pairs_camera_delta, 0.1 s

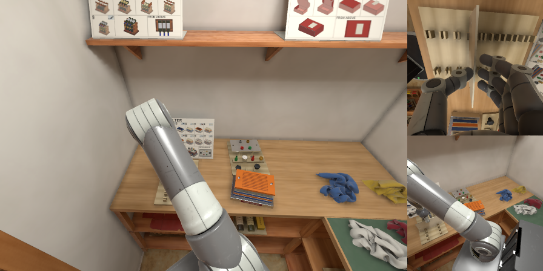R -167 210 1035, 0 69 73, 3 -73 69, 7, tips 0 -15 174, 30 17 177, 0 15 177, -30 17 177. Base. Head -35 41. Camera 1852, 0 -75 -66

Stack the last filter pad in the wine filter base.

position x=+0 y=+7 z=+6 grip=-7 thumb thumb_x=+0 thumb_y=+8 thumb_z=-3 index index_x=+0 index_y=-4 index_z=-1 middle middle_x=+0 middle_y=-4 middle_z=-1 ring ring_x=+0 ring_y=-4 ring_z=-1 | base forward=+0 left=+0 turn_left=+0.0
